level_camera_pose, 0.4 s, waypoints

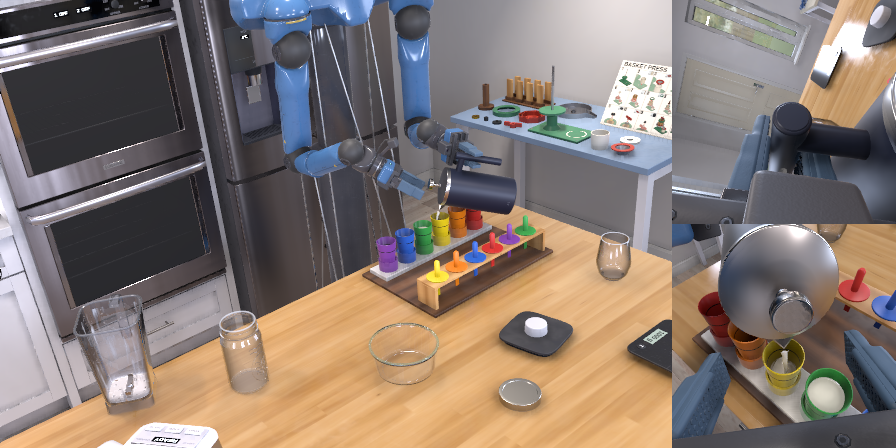R 147 854 1894, 83 53 -19, -12 -16 -98, 94. L 305 769 1868, 47 10 -88, -20 98 0, 24. Base. Camera 1049, -5 44 89, 99 11 0
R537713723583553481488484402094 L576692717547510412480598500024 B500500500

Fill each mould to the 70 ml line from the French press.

R537713724583553482489485402094 L576691717547509412480598500000
